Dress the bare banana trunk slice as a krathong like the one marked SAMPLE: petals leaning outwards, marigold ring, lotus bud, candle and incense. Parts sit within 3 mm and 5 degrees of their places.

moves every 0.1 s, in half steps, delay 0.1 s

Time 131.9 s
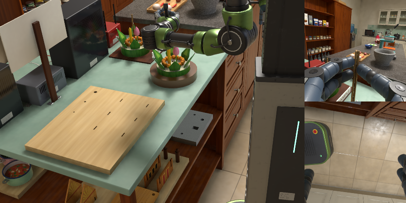C533 R609678655500600500521500598126t500425646i512574647m488574647e635598593 L505651645498497600600501502003t500511645i512490646m488491647e556633539

L517586507499514502500
L506584501
L503572499
L501544498
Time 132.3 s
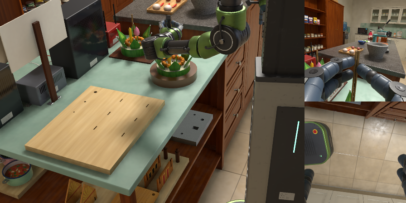C533 R609678655500600500521500598126t500425646i512574647m488574647e635598593 L507663646504497600600502496003t500511645i512490646m488491647e552633542

L502522497
hold
hold
L501498498498502499500
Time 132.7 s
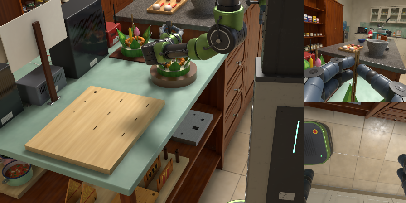C533 R609678655500600500521500598126t500425646i512574647m488574647e636598593 L507668646504497600600502496003t500511645i512490646m488491647e550633543

hold
hold
hold
L502502501
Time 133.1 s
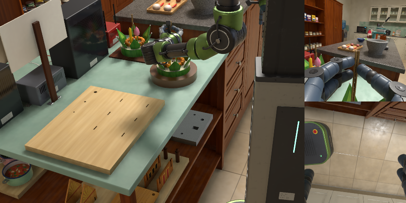C533 R609678655500600500521500598126t500425646i512574647m488574647e636598593 L507668646505498600600501495003t500511645i512490646m488491647e549633544

L502504504
L502508504
L502510501
L503512499
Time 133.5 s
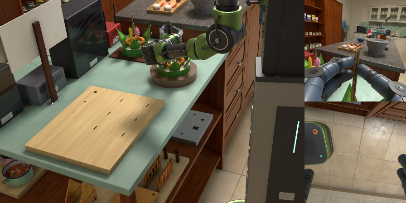C533 R609678655500600500521500598126t500425646i512574647m488574647e636598593 L507669647505498600600502495003t500511645i512490646m488491647e549633544

L501510498
L501510498
L501510498
L501510498
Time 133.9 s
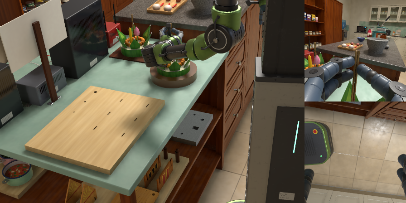C533 R609678655500600500521500598126t500425646i512574647m488574647e636598593 L507671647505498600600501495003t500511645i512490646m488491647e548633545

L502510497
L502508497
hold
hold
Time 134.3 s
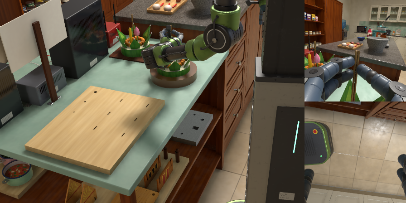C533 R609678655500600500521500598126t500425646i512574647m488574647e636598593 L507673647505498600600501495003t500511645i512490646m488491647e547633545

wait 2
L504500498
L504502498
hold
L501504498
hold
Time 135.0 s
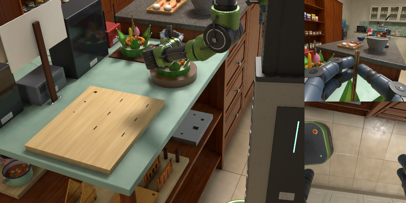C533 R609678655500600500521500598126t500425646i512574647m488574647e636598593 L507674647505498600600502495003t500511645i512490646m488491647e547633546

L501504498
hold
hold
hold
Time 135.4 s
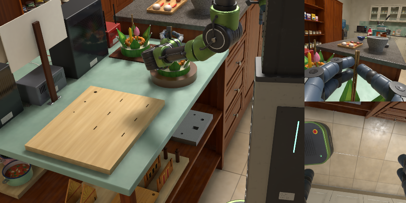C533 R609678655500600500521500598126t500425646i512574647m488574647e636598593 L507674647505498600600501495003t500511645i512490646m488491647e546633546

hold
L501500498
L501502498
L501504498
L502504497
L502506497
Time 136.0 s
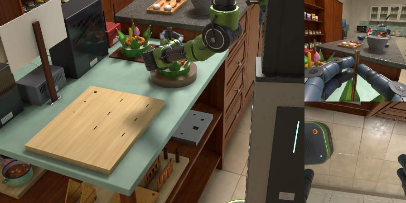C533 R609678655500600500521500598126t500425646i512574647m488574647e636598593 L507675648505498600600501495003t500511645i512490646m488491647e546633546

L502506497
L501508498
L500510500
L500512500
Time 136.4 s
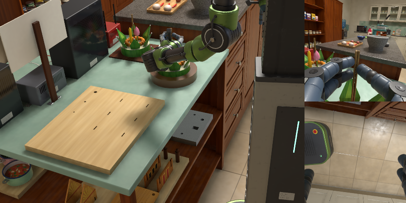C533 R609678655500600500521500598126t500425646i512574647m488574647e636598593 L507677647505498600600502495003t500511645i512490646m488491647e546633547

L501510498
L501508498
L502508497
L501506498
